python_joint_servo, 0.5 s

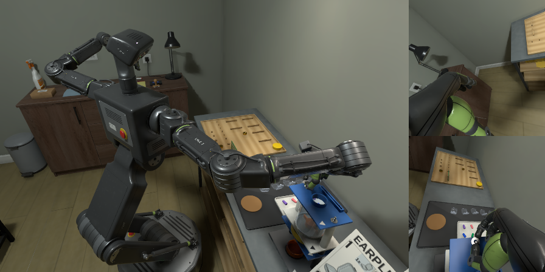R joints 83 108 -73 61 123 -99 -61, 200 -657 269, -15 19 -97, 90 43 -6, 6, tips 17 29 107, 19 56 108, 7 45 64, -10 42 57, -22 41 52. L joints 62 115 -35 112 109 -75 7, 312 482 386, 0 0 -100, -100 0 0, 96, tips 15 12 123, 21 -106 124, 4 -106 125, -13 -107 122, -28 -104 102. Torso joints 395. Base. Camera -415 -793 815, 61 57 -55, 67 -74 -3
right.servo_j([1.448, 1.886, -1.267, 1.065, 2.151, -1.731, -1.064])
right.gripper.move(0.006)
right.move_thumb(0.017, 0.029, 0.107)
right.move_index(0.019, 0.056, 0.108)
right.move_middle(0.007, 0.045, 0.064)
right.move_ring(-0.010, 0.042, 0.057)
right.move_little(-0.022, 0.041, 0.052)
left.servo_j([1.077, 2.010, -0.614, 1.952, 1.897, -1.302, 0.114])
left.gripper.move(0.096)
left.move_thumb(0.015, 0.012, 0.123)
left.move_index(0.021, -0.106, 0.124)
left.move_middle(0.004, -0.106, 0.125)
left.move_ring(-0.013, -0.107, 0.122)
left.move_little(-0.028, -0.104, 0.102)
torso.move(0.395)
base.move(0.000, 0.000, 0.000)

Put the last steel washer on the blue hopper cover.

right.servo_j([1.431, 1.866, -1.254, 1.048, 2.126, -1.745, -1.055])
right.gripper.move(0.002)
right.move_thumb(0.017, 0.031, 0.106)
right.move_index(0.020, 0.051, 0.106)
